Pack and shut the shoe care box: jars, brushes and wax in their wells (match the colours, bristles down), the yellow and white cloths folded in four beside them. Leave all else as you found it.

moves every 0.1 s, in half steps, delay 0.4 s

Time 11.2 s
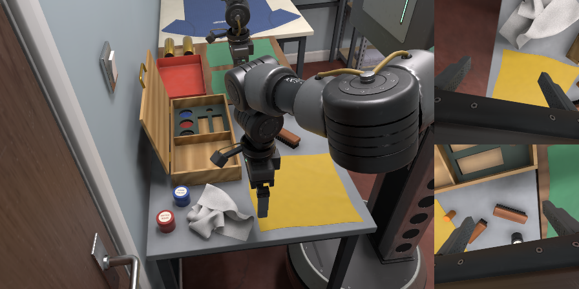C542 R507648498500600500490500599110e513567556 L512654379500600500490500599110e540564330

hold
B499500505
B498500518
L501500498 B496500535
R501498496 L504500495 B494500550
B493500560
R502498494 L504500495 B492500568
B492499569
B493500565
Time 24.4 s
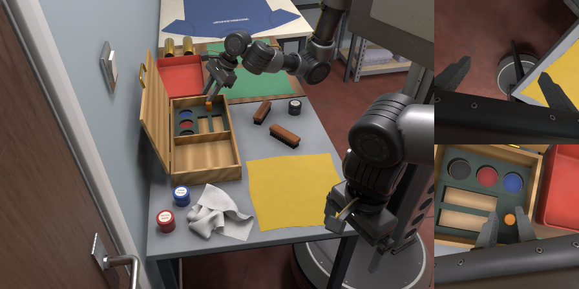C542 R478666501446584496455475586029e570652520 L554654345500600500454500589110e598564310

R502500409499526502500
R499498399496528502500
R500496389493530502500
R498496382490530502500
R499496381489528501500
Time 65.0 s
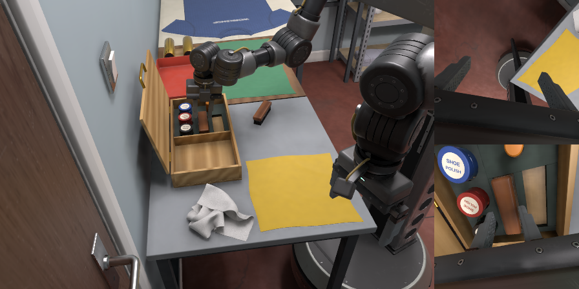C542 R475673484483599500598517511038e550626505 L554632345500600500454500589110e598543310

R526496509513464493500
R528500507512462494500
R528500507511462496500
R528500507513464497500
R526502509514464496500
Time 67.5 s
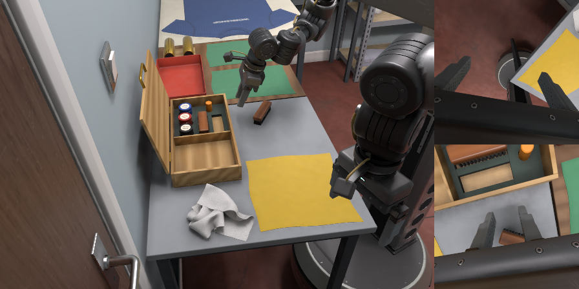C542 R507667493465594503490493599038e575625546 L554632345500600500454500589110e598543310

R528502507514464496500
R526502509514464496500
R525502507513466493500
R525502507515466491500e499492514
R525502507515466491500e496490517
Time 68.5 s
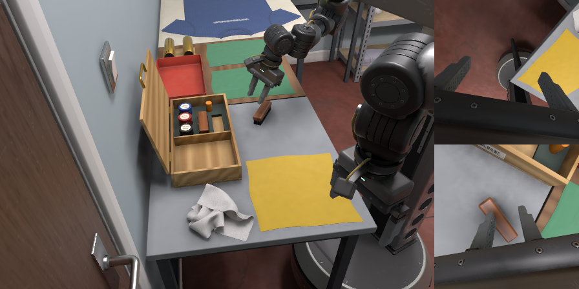C542 R520668497469595501432477570038e589622551 L554632345500600500454500589110e598543310

R510500503505484497500
hold
hold
hold
R497516500500500484520
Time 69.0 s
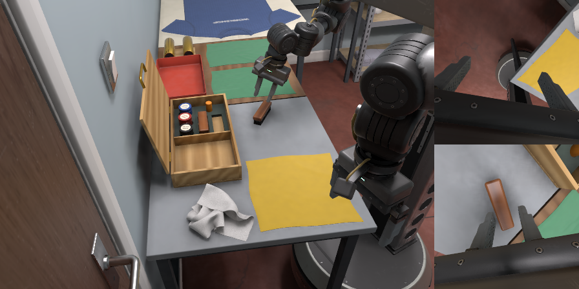C542 R526668499475597503415476546038e591621553 L554632345500600500454500589110e598543310

R496534499497498469500
R498548496495496465500
R499554494496496471500
R500556497498498480500
R500550500
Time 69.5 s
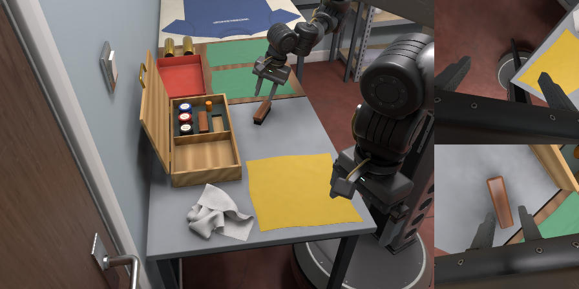C542 R526669499479598503412479543038e592623549 L554632345500600500454500589110e598543310

R500530503
hold
R500500500
hold
hold
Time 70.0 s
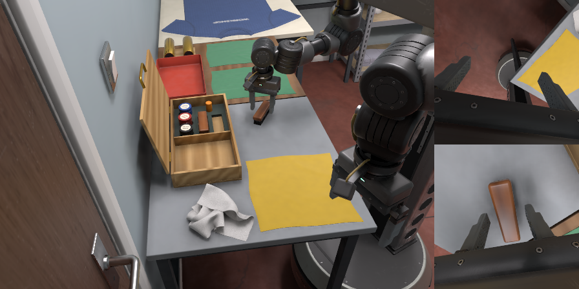C542 R526682499500600500409500542058e595631526 L554632345500600500454500589110e598543310

R500500500500500500460
R500500500500500500460
R500500500500500500460
R500500500500500500460
hold
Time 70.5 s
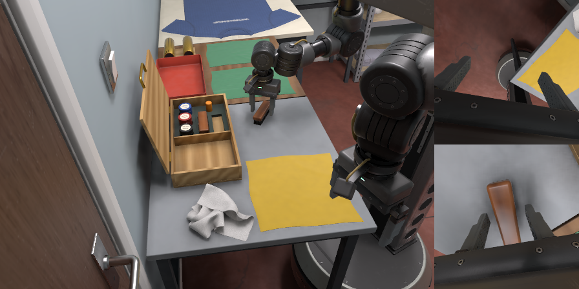C542 R526684499500600500409500542058e595631525 L554632345500600500454500589110e598543310

hold
R500484500499500502500
R502456501498500506500
R496426499495498509500e488490550
R484406495491494511500e478492544
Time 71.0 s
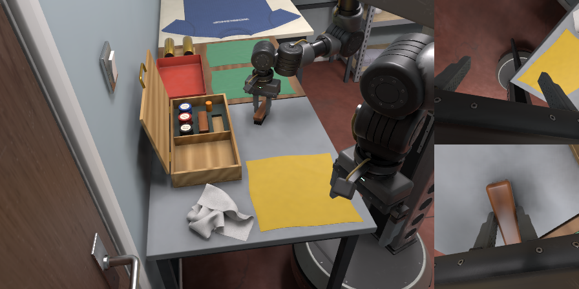C542 R526684499500600500409500542031e595631525 L554632345500600500454500589110e598543310

R460414486488484511500e463500511
R432448476490474512500e451512471
R411478467494466513500
R401494463497462513500
R402498465501462508500
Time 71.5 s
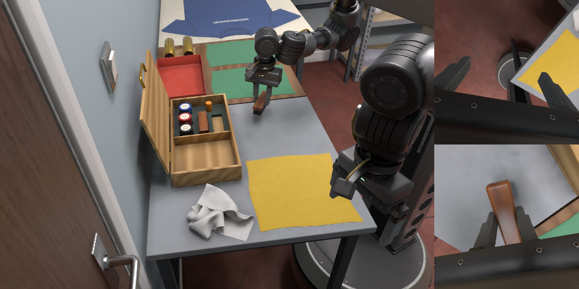C542 R525670498494600497409496540031e593629533 L554632345500600500454500589110e598543310

R402498465507462503500
R413508471511466499500
R425528475512470494500
R448544481512480489500
R475546490514490483500
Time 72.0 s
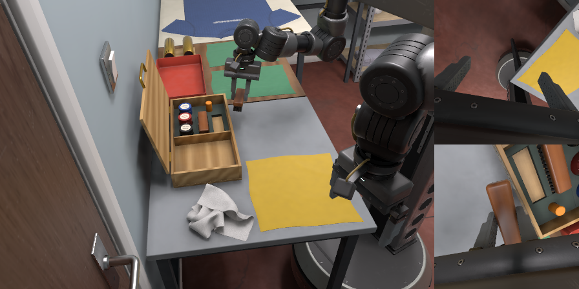C542 R504663490487599489402488513031e578632520 L554632345500600500454500589110e598543310

R494534498511498486500
R502516501506500492500
hold
hold
hold
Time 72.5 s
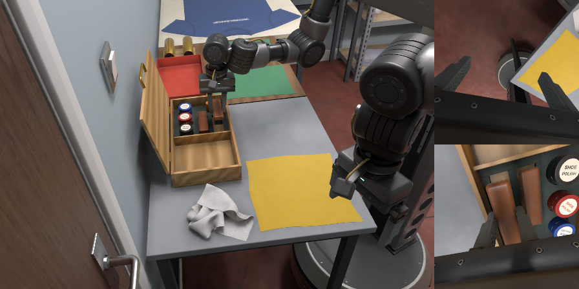C542 R488671484497600497401497490031e559630510 L554632345500600500454500589110e598543310

R500514497
R499528494499500502500
R501530496
R501524498
R500520500
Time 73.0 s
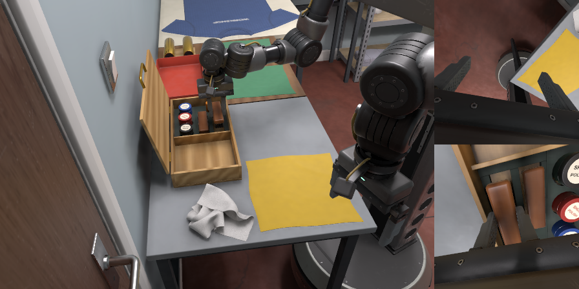C542 R488673485500600500401500490031e558629510 L554632345500600500454500589110e598543310

R500520500
hold
hold
hold
hold
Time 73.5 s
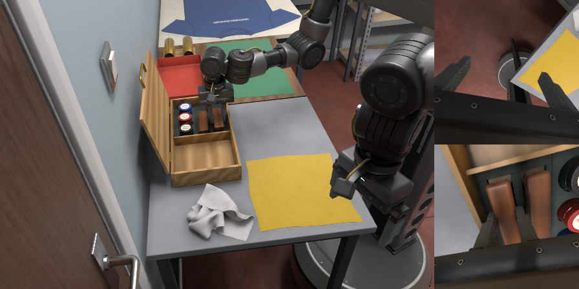C542 R488680484500600500401500490031e560630506 L554632345500600500454500589110e598543310

L499500502
L492502507500504503500
L483506515502510507500
L475508524504514511500
L468510530506518512500
L460512537507520516500e495530506
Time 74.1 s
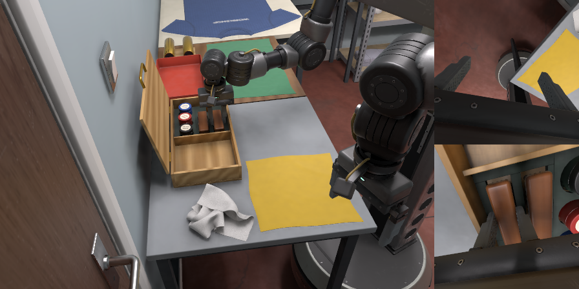C542 R488681484500600500401500490031e560630505 L554632345500600500454500589110e598543310

L451514548506524521500e492540509
L443514554505528525500e495546509
L436512559504530529500e493546512
L433510564505530532500e494550513
L428504570504530537500e493554518
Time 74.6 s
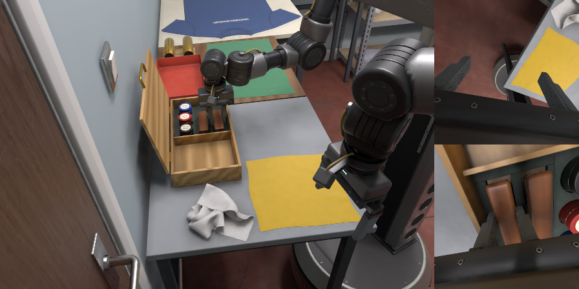C542 R488681484500600500401500490031e560630505 L546635353489599505468492594110e596547311

L425498570501530540500e498560519
L422494568499528543500e501566521
L423490563496524543500e504576527
L423486556493518543500e507578529
L425482548489512542500e510580532
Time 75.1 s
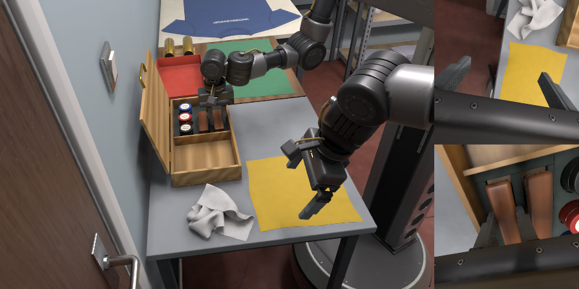C542 R488681484500600500401500490031e560630505 L529637369466593514497484599110e594559315

L431480534484508541500e517584537
L439482518480500538500e523586539
L451488497478492531500e529588544
L464496478474486523500e533590548
L480508461471482513500e538586551
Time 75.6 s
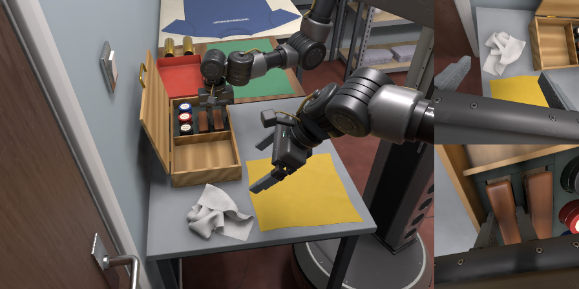C542 R488681484500600500401500490031e560630505 L509634383438576517519494598110e594577322

L498520449469480503500e541580554
L510526446468484492500e538572554
L518526450466490485500e531560554
L520520460465498482500e522546549
L518514468466506478500e514534543
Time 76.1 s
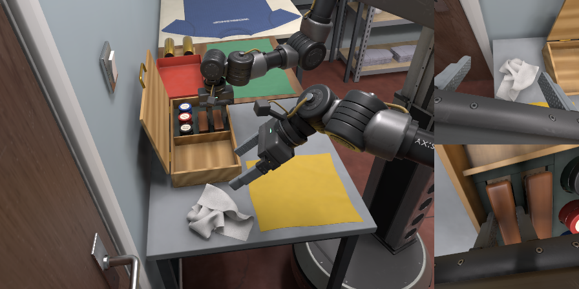C542 R488681484500600500401500490031e560630505 L499633379424565496510519598110e600598334

L519512474468512476500e508528538
L519512480470516473500e505524538
L524516480474518471500e505522538
L527518483477520468500e505520538
L533524488481522466500e508520538
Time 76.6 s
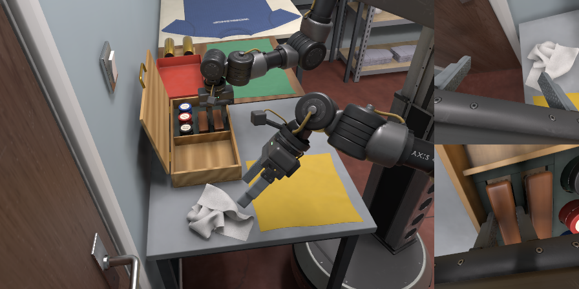C542 R488681484500600500401500490031e560630505 L504639368434571475513544589110e608613347

L538528492484524466500
L541530494489526466500
L542532498492528465500e508518540
L546534504496528466500e509516536
L549536509501530467500e509514533
